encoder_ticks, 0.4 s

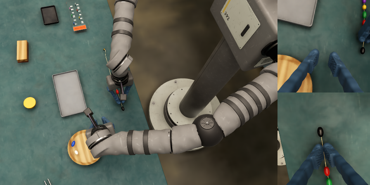R joints 78 12 -95 78 -120 82 -47, 554 51 14, 1 20 -98, 100 -1 1, 0. L joints 85 21 -109 43 -67 85 -104, 668 133 49, -13 -53 -84, -99 1 14, 20. Camera 752 478 1203, -22 -34 -92, -94 33 10
2936,2189,971,2937,688,2986,1515,0,3012,2289,807,2532,1281,3013,865,20

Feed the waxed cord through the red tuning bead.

2935,2173,972,2924,685,2986,1527,0,3012,2289,807,2532,1281,3013,865,20
